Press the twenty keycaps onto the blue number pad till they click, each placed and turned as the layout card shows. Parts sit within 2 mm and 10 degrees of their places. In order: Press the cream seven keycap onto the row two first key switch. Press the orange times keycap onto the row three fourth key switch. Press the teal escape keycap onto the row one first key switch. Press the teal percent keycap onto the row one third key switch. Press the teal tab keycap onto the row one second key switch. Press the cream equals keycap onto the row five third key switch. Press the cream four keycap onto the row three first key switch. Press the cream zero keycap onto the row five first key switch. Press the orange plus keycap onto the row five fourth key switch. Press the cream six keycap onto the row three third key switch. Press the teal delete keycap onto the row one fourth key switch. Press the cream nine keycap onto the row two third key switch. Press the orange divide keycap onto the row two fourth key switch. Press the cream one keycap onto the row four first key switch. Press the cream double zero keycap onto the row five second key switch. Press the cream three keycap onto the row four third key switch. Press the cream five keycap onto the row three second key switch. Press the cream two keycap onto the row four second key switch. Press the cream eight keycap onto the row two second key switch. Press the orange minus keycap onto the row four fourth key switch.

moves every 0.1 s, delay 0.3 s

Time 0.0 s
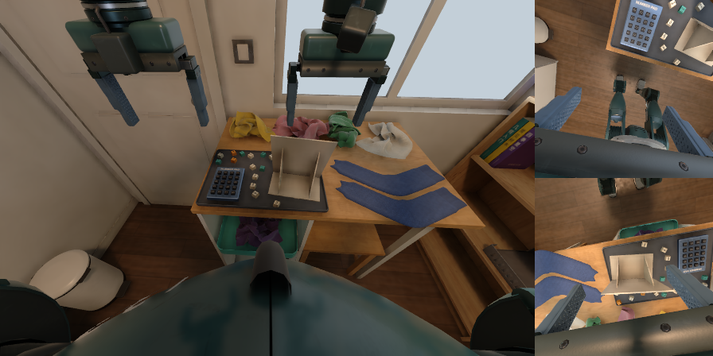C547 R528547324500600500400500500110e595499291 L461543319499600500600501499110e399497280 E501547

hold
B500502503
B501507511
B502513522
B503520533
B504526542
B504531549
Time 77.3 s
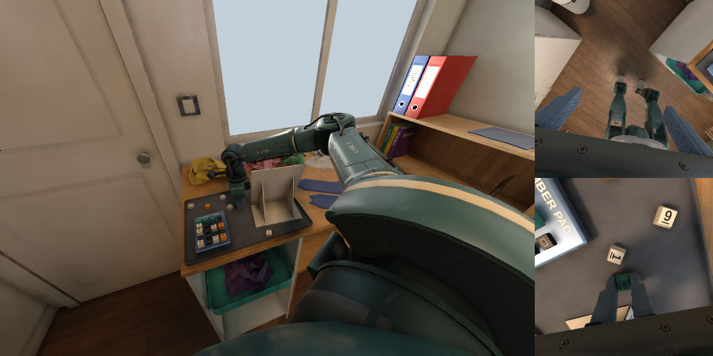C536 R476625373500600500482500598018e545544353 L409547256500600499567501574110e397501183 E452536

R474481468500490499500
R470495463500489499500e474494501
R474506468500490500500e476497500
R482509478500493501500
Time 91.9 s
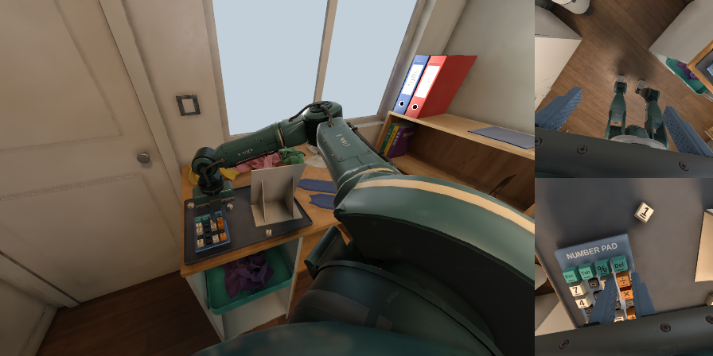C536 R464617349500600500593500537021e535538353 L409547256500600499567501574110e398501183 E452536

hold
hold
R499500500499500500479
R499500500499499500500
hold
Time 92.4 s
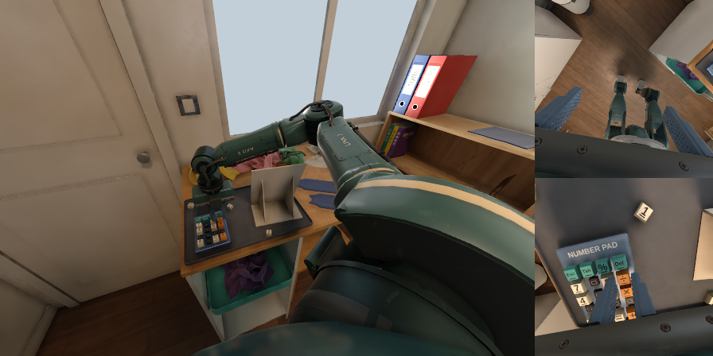C536 R464616349500600500593500537021e536538353 L409547256500600499567501574110e398501183 E452536

R500501500
R500503500
R500505500
R500505500
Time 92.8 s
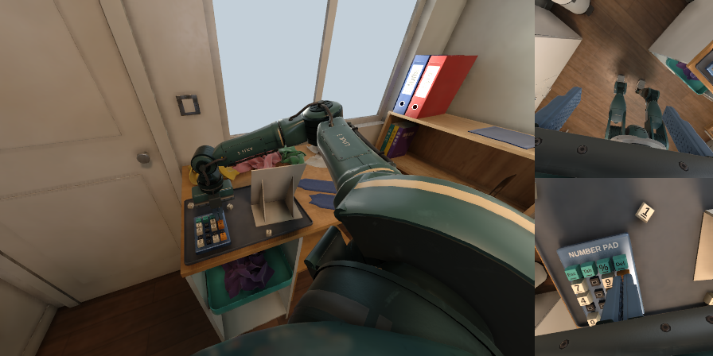C536 R463616350500600499593500537000e535538353 L409547256500600499567501574110e398501183 E452536

R500505500
hold
hold
R500500500
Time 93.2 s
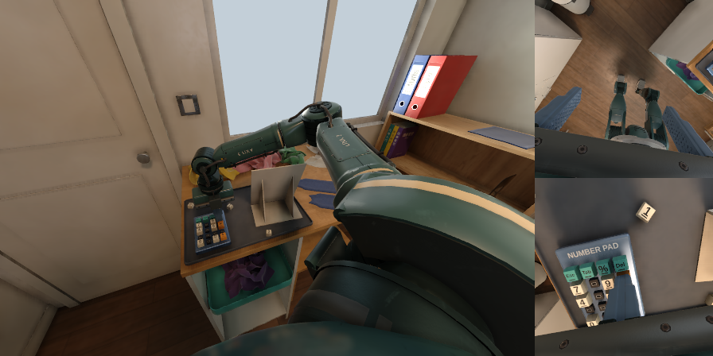C536 R463617350500600499593501537000e535539353 L409547256500600499567501574110e397501183 E452536

R501495502500502500500
R502488510500510500500
R503483520500521500500e506492500
R506488533500536500500e505494500
R508496542501545500530e504498500
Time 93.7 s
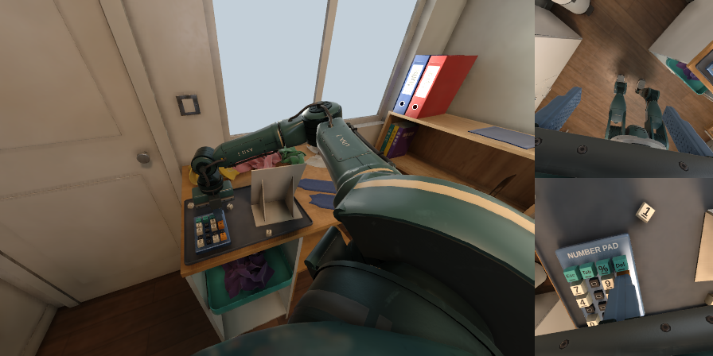C536 R464615351500600499595500532000e536538353 L409547256500600499567501574110e398501183 E452536

R507506540501542500500e501503500
R505510531500533500500
R503510517500519500500
R501506507501507500500
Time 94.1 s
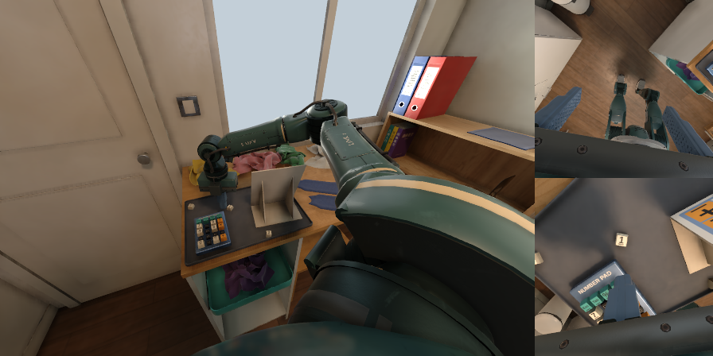C536 R466613365500600500598500482003e538538353 L409548256500600499567501574110e397501183 E452536

R500502502501501500500
hold
R500500500500500500500
hold
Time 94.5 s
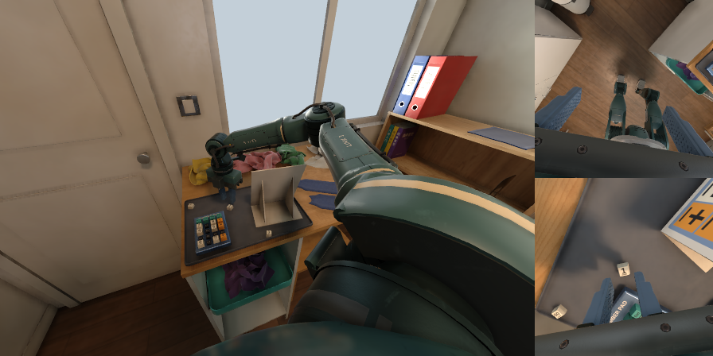C536 R467616371500600500591500459030e537539353 L409548256500600499567501574110e397501183 E452536

R500502500500500500494
R500510500
R500519500
R500522499
R500519500
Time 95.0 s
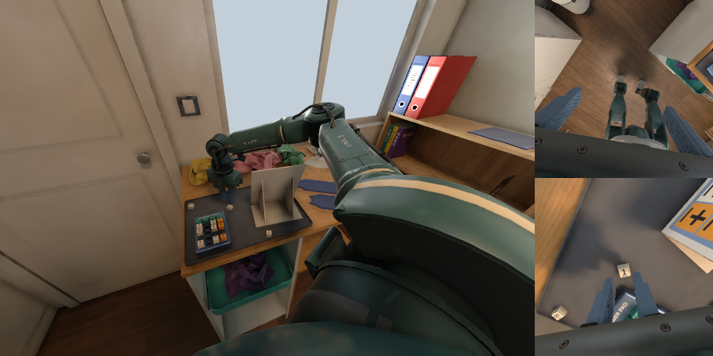C536 R467619371500600500591500459024e537540353 L409548256500600499567501574110e397501183 E452536

R500511500
R500505500
hold
hold
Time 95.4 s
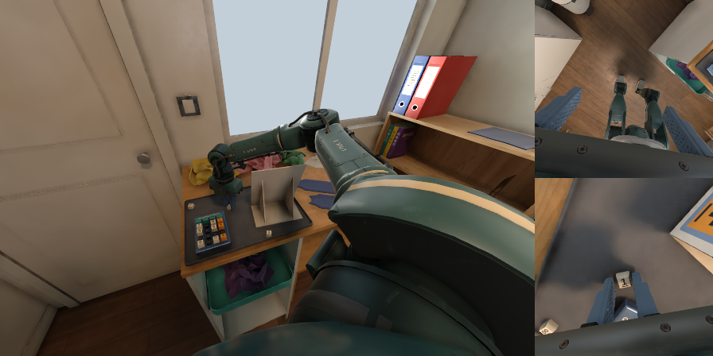C536 R467626371500600500591500459024e535543353 L409548256500600499567501574110e397501183 E452536

R500500500499500500492
hold
hold
R500500500500500500497
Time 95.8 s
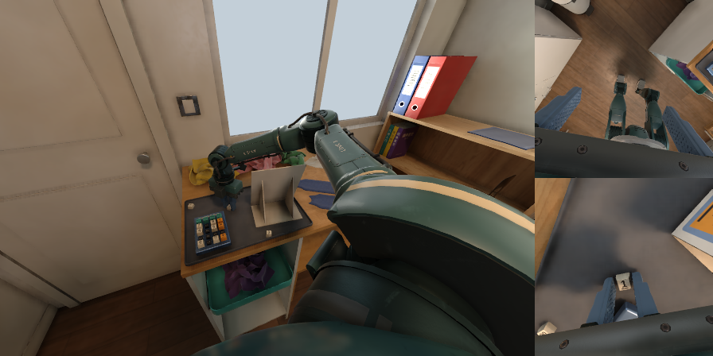C536 R467626371500600500591500459022e535543353 L409548256500600499567501574110e397501183 E452536

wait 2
R500487500
R499474497500498500500
R493467484500490500500
R487471468500481500500
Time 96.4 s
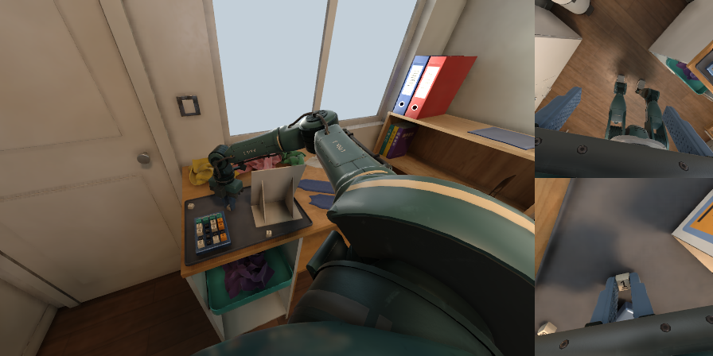C536 R467624371500600499591500459018e535543353 L409548256500600499567501574110e397501183 E452536

R481482454500473500500
R478493447500468499500e480491498
R477500444500466499500
R478502447500468500500
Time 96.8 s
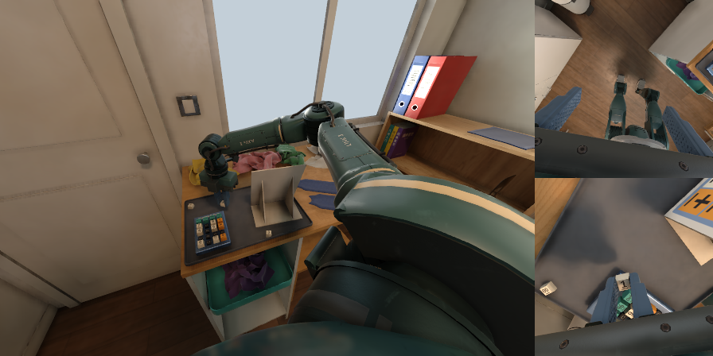C536 R462613359500600500599500483018e535538353 L409548256500600499567501574110e397501183 E452536

R484507458499475500500
R488509471499482500500
R494508484499490501500
R497504494
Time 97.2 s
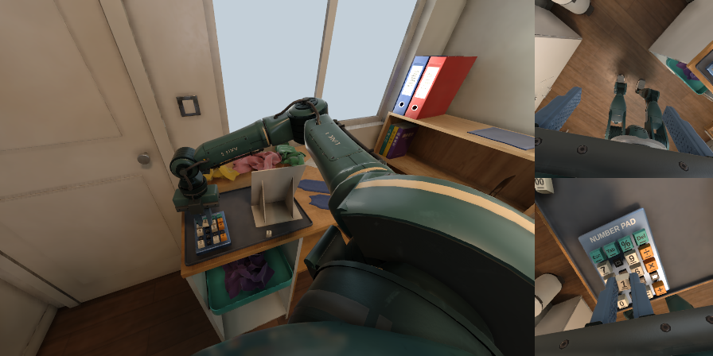C536 R454614338501600500596499528018e524537352 L409548256500600499567501574110e397501183 E452536

hold
R500500500500500500500
hold
hold
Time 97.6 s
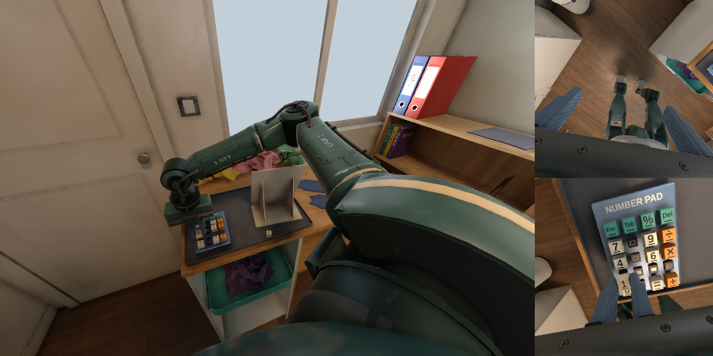C536 R452616333500600499593500536018e522538351 L409548256500600499567501574110e397501183 E452536

R500504500
R500507500
R500508500
R500506500
R500504500
R500503500500500500492
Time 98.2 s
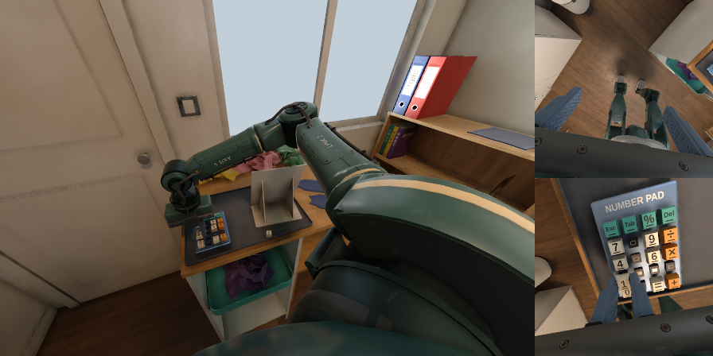C536 R452618333500600499593500536018e521539351 L409548256500600499567501574110e397501183 E452536

R500504500
R500505500
R500505500500500500504
R500505500
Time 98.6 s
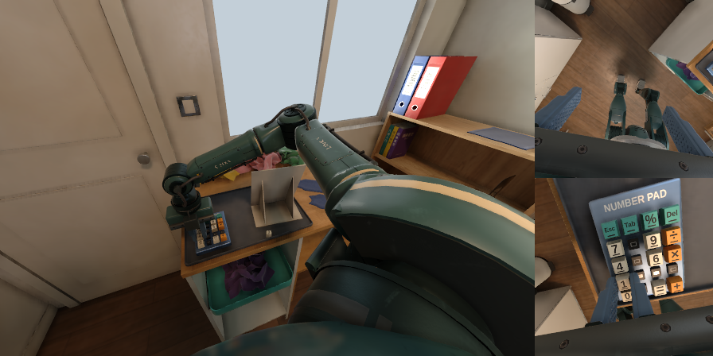C536 R452620333500600499593500536017e521540351 L409548256500600499567501574110e397501183 E452536

hold
hold
hold
hold
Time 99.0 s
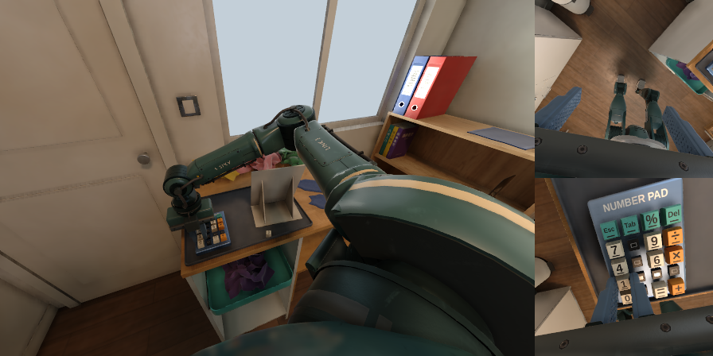C536 R452621334500600500593500536017e521540352 L409548256500600499567501574110e397501183 E452536

hold
R500503500
R500501500499500500514
R500500500499500500513
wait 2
R500498500
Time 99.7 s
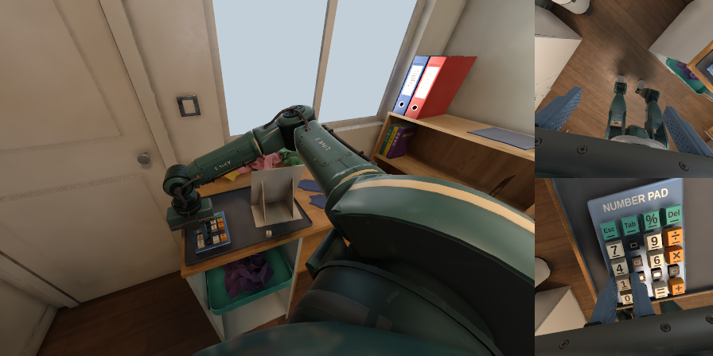C536 R452620333500600499593500536031e521540351 L409548256500600499567501574110e397501183 E452536

R499489501500498500500
R496479506500494500500
R487480523501482500500
R478487539500468500500
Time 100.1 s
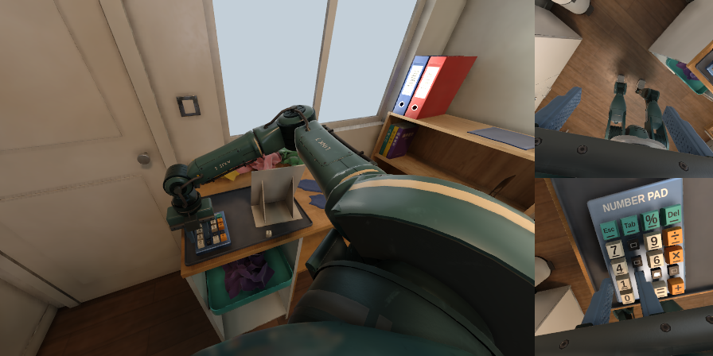C536 R452619333500600499593500537030e521540351 L409548256500600499567501574110e397501183 E452536

R472494549500459500500e480504495
R471499551500456500500e473505492
R472500549500457500500
R473501547501459501500
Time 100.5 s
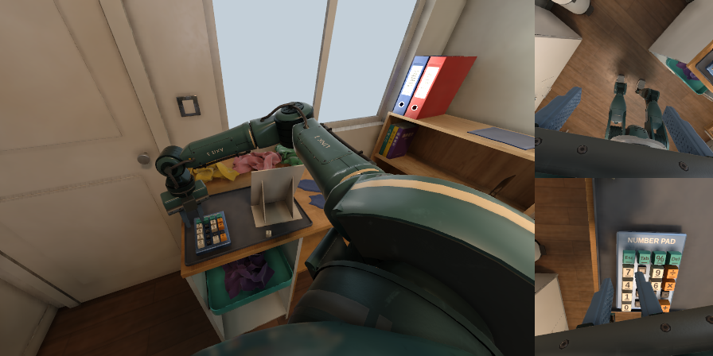C536 R444613348500600499571500571030e517539350 L409548256500600499567501574110e397501183 E452536

R477505541501465501500
R482511531501473500500
R489512519501483500500
R495508509501492501500
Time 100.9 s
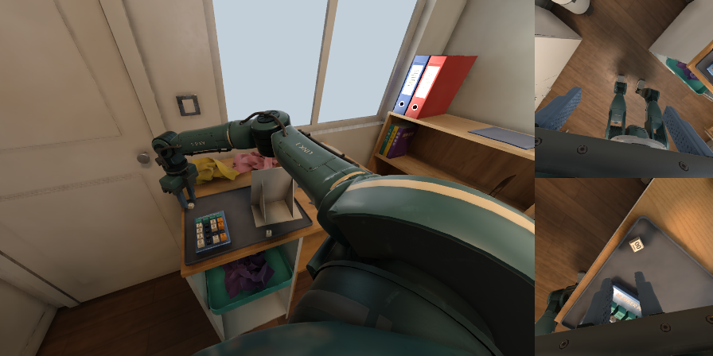C536 R432613369500600499515501599030e503543345 L409547256500600499567501574110e398501183 E452536

hold
hold
R499500500
hold
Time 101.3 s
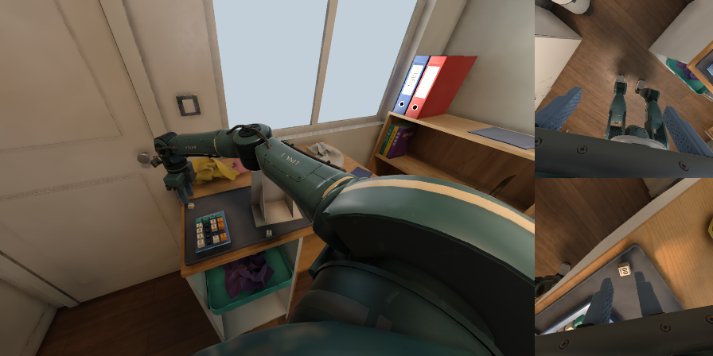C536 R430616373500600500504500600030e497547342 L409547256500600499567501574110e397501183 E452536

R500501500500500500494
R500507500
R500517500
R500522500
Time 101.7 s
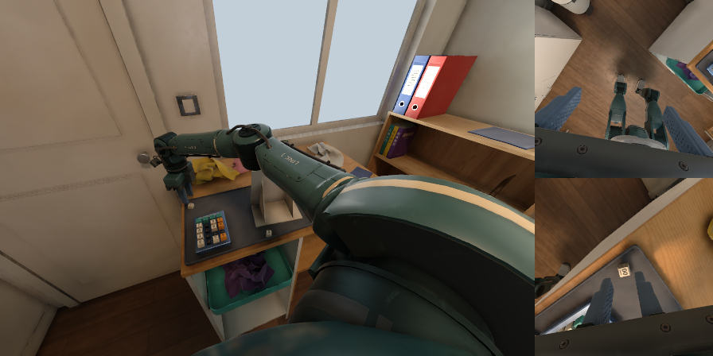C536 R430616373500600500504500600024e497547342 L409547256500600499567501574110e398501183 E452536

R500521500
R500514500
R500507500
hold
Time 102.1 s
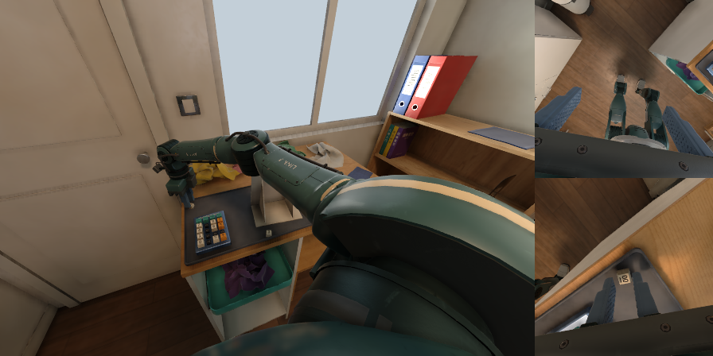C536 R429624373500600500504500600024e496552340 L409547256500600499567501574110e398501183 E452536

hold
R500500500500500500491
hold
hold
hold
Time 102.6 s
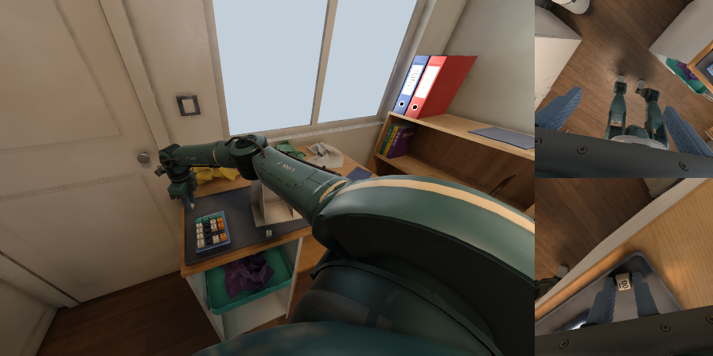C536 R429626373500600500504500600024e495553340 L409547256500600499567501574110e398501183 E452536

hold
R500500500500500500497
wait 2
R500488500
R501476498
R508469488500497500500
R517471476499493500500
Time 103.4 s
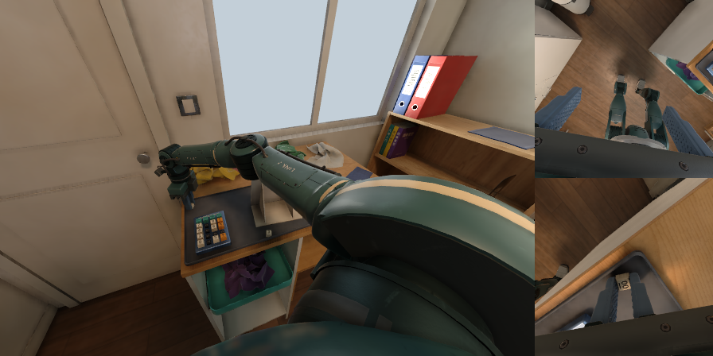C536 R429625373500600500504500600018e496552340 L409547256500600499567501574110e398501183 E452536

R525480465499490500500
R530491458499488499500
R533498453500487499500
R534500451500487499500
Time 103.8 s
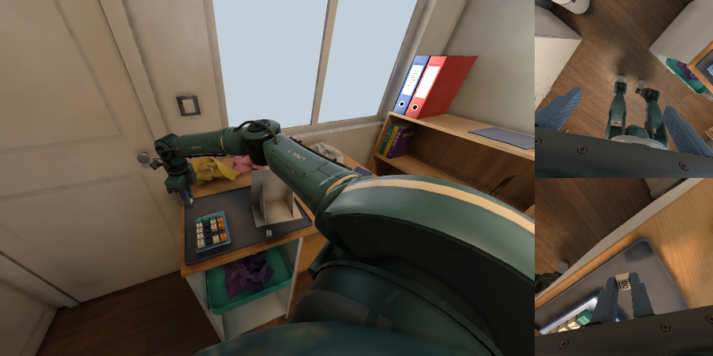C536 R434613366499600500497500600018e508543347 L409547256500600499567501574110e398501183 E452536

R534501451499486499500e528491506
R533503452499486499500
R527506460499489500500
R520509471499492500500
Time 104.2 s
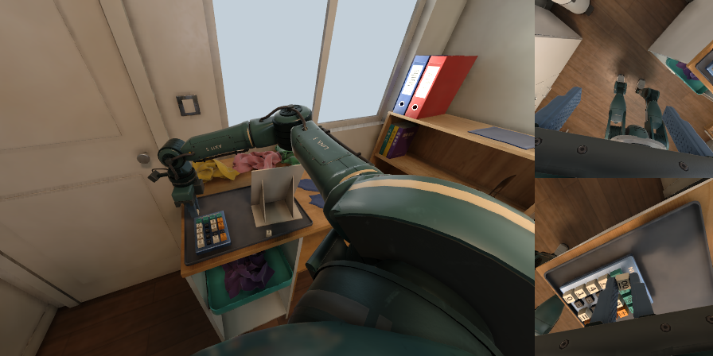C536 R448612346500600501479499598018e523538352 L409547256500600499567501574110e397501183 E452536

R512509483
R505505492
R501502498500499500500
hold
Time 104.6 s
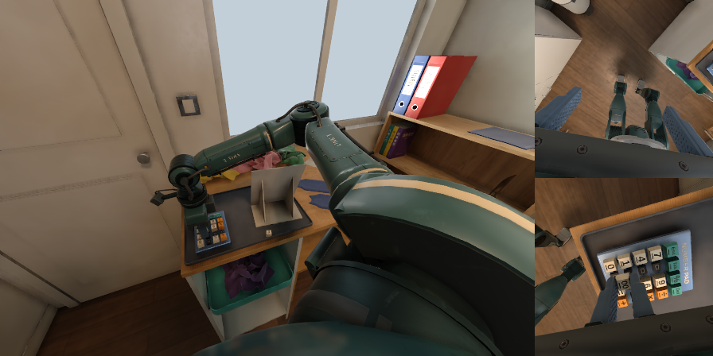C536 R459615331499600500464500593018e528539353 L409547256500600499567501574110e397501183 E452536

hold
R500504500
R501507500499500500500
R501507500
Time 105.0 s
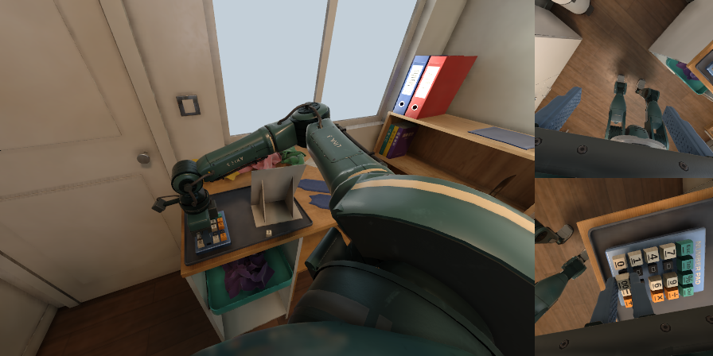C536 R459615330499600500464500593018e528539353 L409547256500600499567501574110e397501183 E452536

R500505500
R499504500
R499504500500500500492
R500504500
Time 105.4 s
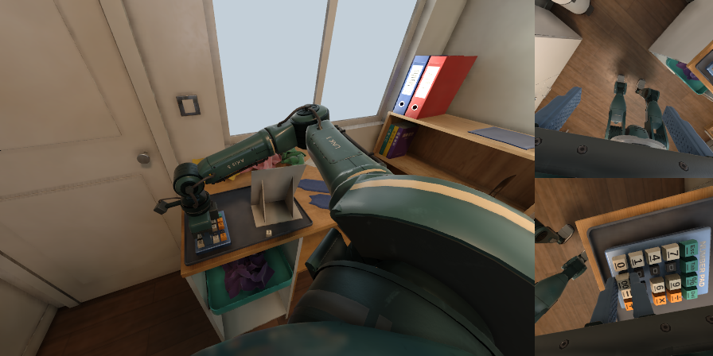C536 R459618330500600499464501593018e528540353 L409547256500600499567501574110e397501183 E452536

R501505500
R500505500
R500505500
hold
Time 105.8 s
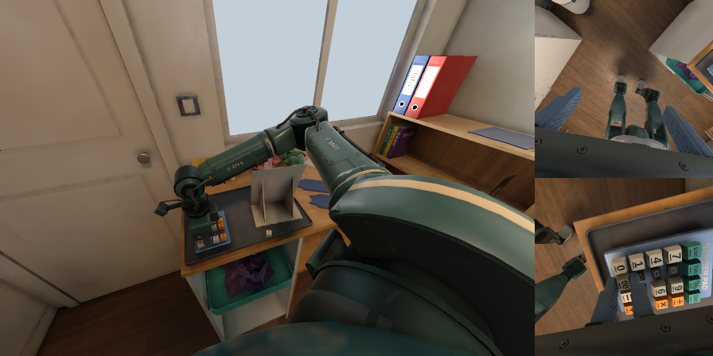C536 R459619330499600499464501593018e528541353 L409547256500600499567501574110e397501183 E452536

hold
hold
R500502500
R500501500500500500514
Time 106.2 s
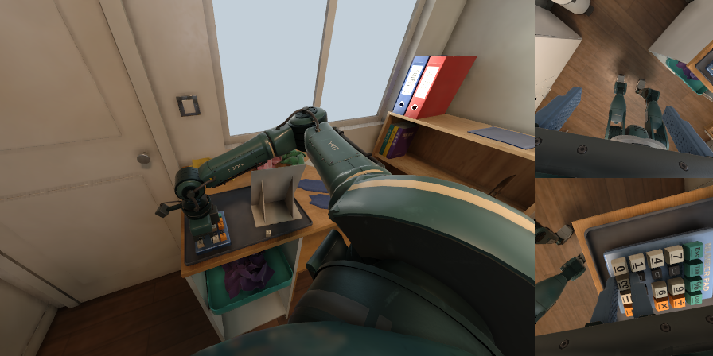C536 R459620330499600500464500593018e528541353 L409547256500600499567501574110e397501183 E452536

R500500500500500500512
hold
hold
hold
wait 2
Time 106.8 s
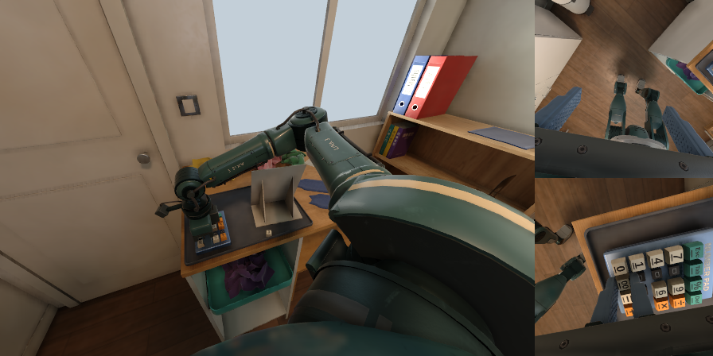C536 R459620330499600500464500593020e528541353 L409547256500600499567501574110e397501183 E452536

hold
R500498500
R502489500500499500500
R508479502500494500500
R526480507500480500500
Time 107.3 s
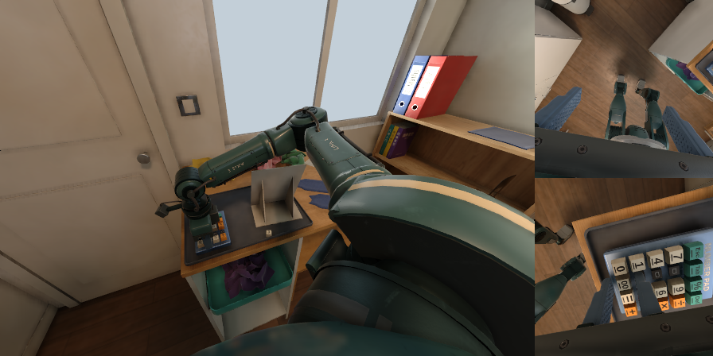C536 R459619330500600500464500593030e528541353 L409547256500600499567501574110e398501183 E452536

R544487512500465499500e548493501
R557495515500456499500e560498497
R561499515500453500500e566503491
R561501515499453499500
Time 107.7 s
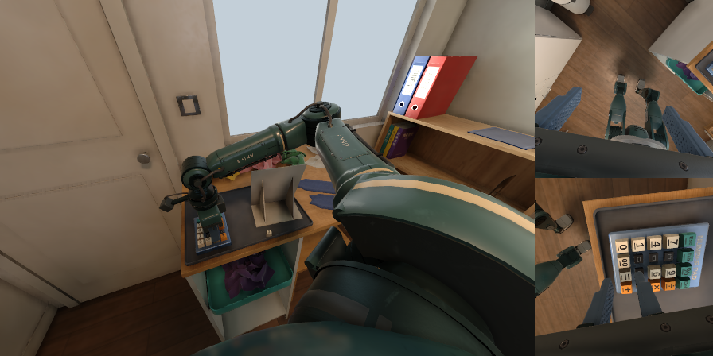C536 R473612334500600500433500574030e540539353 L409548256500600499567501574110e397501183 E452536

R558502515500454499500
R547507512500463499500
R534511508500473499500
R518509504500485499500
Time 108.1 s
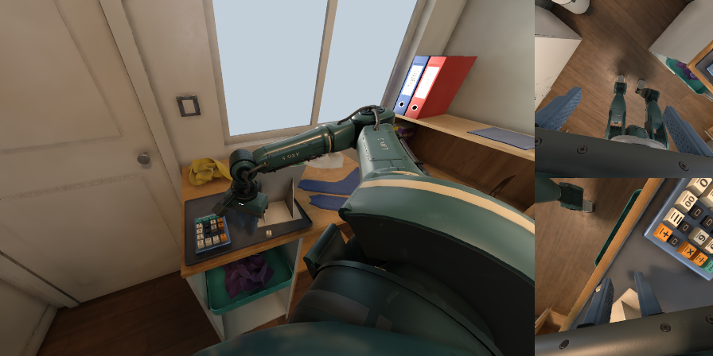C536 R495613340500600500403500524030e568541347 L409548256500600499567501574110e397501183 E452536

R506505502
R501502501500499500500
hold
hold
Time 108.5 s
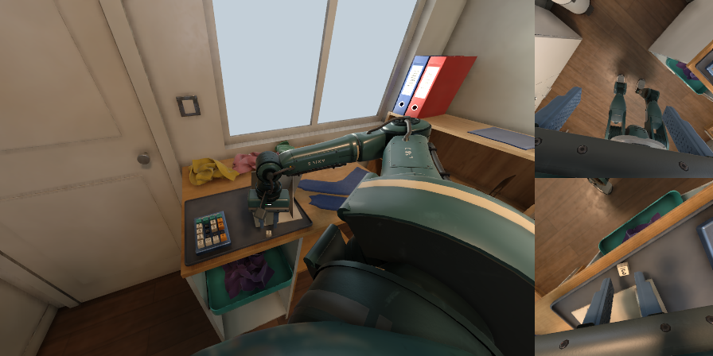C536 R504616342500600500400500498030e578544342 L409548256500600499567501574110e397501183 E452536

hold
R500510502500500500492
R500519503
R500521503
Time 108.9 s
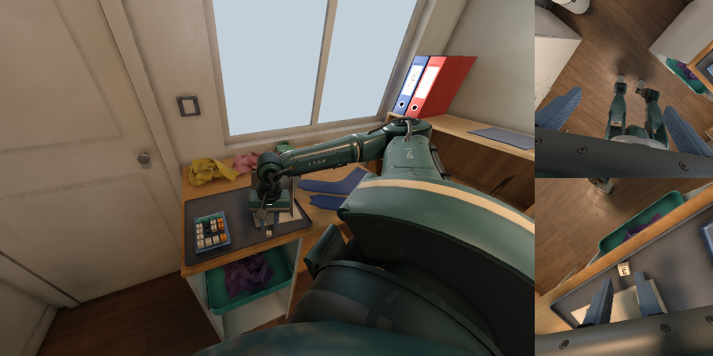C536 R504616342500600500400500498030e578544342 L409548256500600499567501574110e397501183 E452536

R500516502
R500510501
R499504500
R496501500
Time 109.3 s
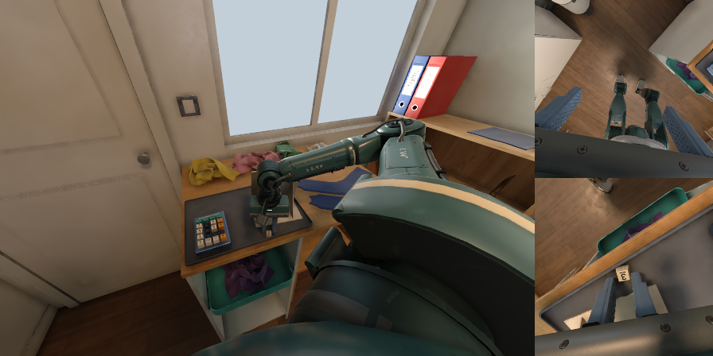C536 R504624343500600500400500498022e576545343 L409548256500600499567501574110e397501183 E452536

R493500500
R494501500
R498502500
R500502500
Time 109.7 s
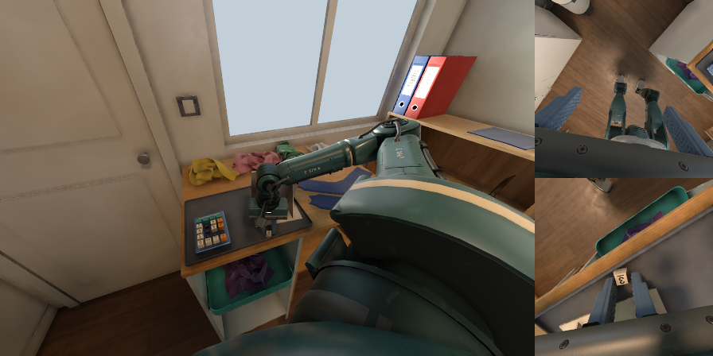C536 R503625343500600500400500498022e574545345 L409548256500600499567501574110e397501183 E452536

hold
hold
R500500500500500500494
hold
